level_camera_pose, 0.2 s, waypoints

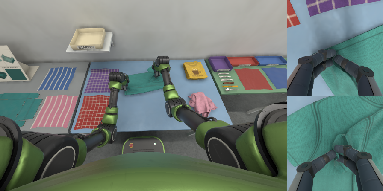R 114 739 616, 1 100 -2, 33 -2 -94, 0, tips 0 -6 143, 12 7 145, -12 6 145. L -152 743 476, 0 100 -2, 31 2 95, 0, tips 0 6 143, 12 -7 145, -12 -8 145. Base. Camera 1534, 0 88 47, 100 0 0
R529685404501600498533498406000t500500500i500500500m500500500 L462686369500600498531502595000t500500500i500500500m500500500 B500500500

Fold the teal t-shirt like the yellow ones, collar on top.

R529679401501600498534498406000t500509496i500492497m500492497 L462682367500600498531502595000t500491496i500506498m500509497 B500499500
